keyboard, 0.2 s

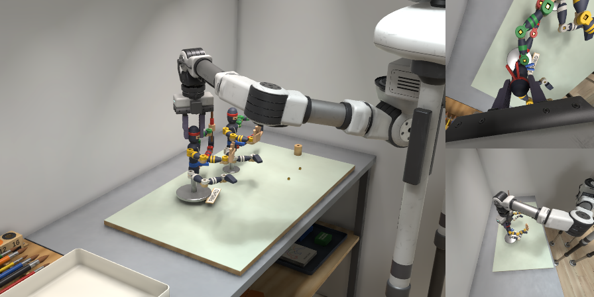R -79 634 1633, 0 100 0, 97 0 26, 35. Base. Camera 866, 0 38 92, 100 -1 0

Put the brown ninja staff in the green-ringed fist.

> a5 f1 w8 e5 x35
